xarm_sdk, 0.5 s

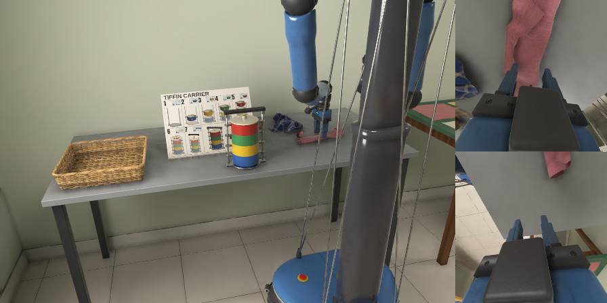R 354 -247 167, 0 0 -100, 100 -2 0, 40. L 425 -61 37, 0 0 -100, -99 -12 0, 52. Base. Camera -1108 702 715, 89 -17 -42, -21 -98 -4
right.set_servo_cartesian([353.6, -247.2, 166.6, -179.8, 0.1, 89.1])
right.set_gripper_position(361)
left.set_servo_cartesian([425.4, -61.1, 37.1, 180.0, 0.2, -83.2])
left.set_gripper_position(472)
base.move(0.0, 0.0, 0.0)

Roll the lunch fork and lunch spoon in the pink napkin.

right.set_servo_cartesian([353.6, -247.3, 166.5, -179.8, 0.1, 89.1])
left.set_servo_cartesian([425.2, -61.5, 18.6, 180.0, 0.1, -83.2])
base.move(0.0, 0.1, 0.0)
